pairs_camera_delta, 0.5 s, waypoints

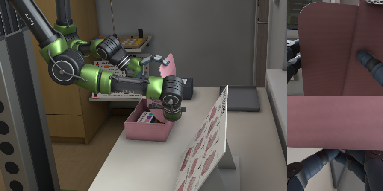R 116 39 1367, 12 -7 99, 1 -100 -7, 0, tips 0 -4 144, 12 4 147, -12 5 146. L 76 -84 1348, 96 16 -23, -6 91 40, 64, tips 0 40 145, 12 -41 147, -12 -41 147. Base. Camera 1390, -8 -93 -36

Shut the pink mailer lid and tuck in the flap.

R: position x=-2 y=-1 z=+0 rotation rx=+0.0 ry=-0.3 rz=-0.1 thumb thumb_x=+0 thumb_y=+2 thumb_z=+0 index index_x=+0 index_y=-3 index_z=-2 middle middle_x=+0 middle_y=-1 middle_z=-1 | L: position x=-16 y=+8 z=+9 rotation rx=-4.8 ry=+6.9 rz=-15.7 grip=-2 thumb thumb_x=+0 thumb_y=+1 thumb_z=+0 index index_x=+0 index_y=+3 index_z=+0 middle middle_x=+0 middle_y=+3 middle_z=-1 | base forward=+0 left=+0 turn_left=+0.0
